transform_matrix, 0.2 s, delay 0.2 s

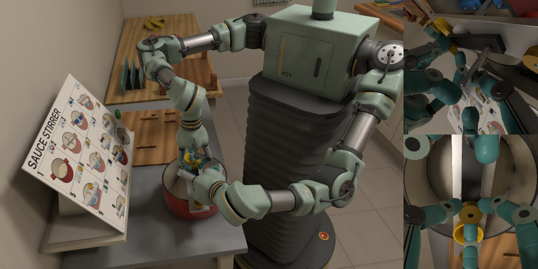R 467 -131 152, 0 -1 -100, 39 -92 0, 22, tips 0 -19 146, 16 9 147, -17 10 146. L 520 -78 166, -28 -84 -47, 39 35 -85, 9, tips 0 0 147, 16 -10 108, -16 -10 108. Base. Camera 926 350 788, -57 -54 -62, -67 74 -3
right matrix: 0.920 0.393 -0.002 0.467 0.393 -0.919 -0.006 -0.131 -0.004 0.005 -1.000 0.152; gripper: 0.022; thumb: 0.000 -0.019 0.146; index: 0.016 0.009 0.147; middle: -0.017 0.010 0.146
left matrix: -0.877 0.390 -0.279 0.520 0.421 0.347 -0.838 -0.078 -0.230 -0.853 -0.468 0.166; gripper: 0.009; thumb: 0.000 0.000 0.147; index: 0.016 -0.010 0.108; middle: -0.016 -0.010 0.108
base: 0.000 0.000 0.000

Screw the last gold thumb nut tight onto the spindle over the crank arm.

right matrix: 0.840 -0.542 -0.006 0.466 -0.542 -0.840 -0.001 -0.130 -0.005 0.004 -1.000 0.151; gripper: 0.007; thumb: 0.000 -0.007 0.140; index: 0.000 -0.001 0.138; middle: -0.003 0.001 0.138
left matrix: -0.877 0.390 -0.279 0.520 0.421 0.347 -0.838 -0.078 -0.230 -0.853 -0.469 0.166; gripper: 0.010; thumb: 0.000 -0.001 0.147
